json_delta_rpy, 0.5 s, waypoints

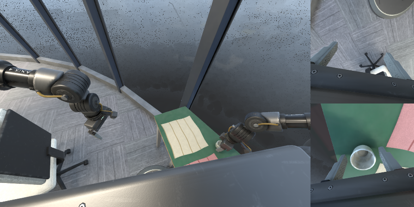R 248 -466 34, 0 0 -100, -61 79 0, 74. L 400 205 222, 0 0 -100, -89 45 0, 110. Base. Camera 124 -12 733, 60 -10 -79, -16 -99 0

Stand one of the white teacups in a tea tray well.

{"right": {"position": {"x": 0.5, "y": -0.3, "z": 0.4}, "rotation": {"roll": 0.0, "pitch": 0.0, "yaw": -0.1}, "grip": 0.41}, "left": {"position": {"x": -0.2, "y": 0.0, "z": 0.1}}}
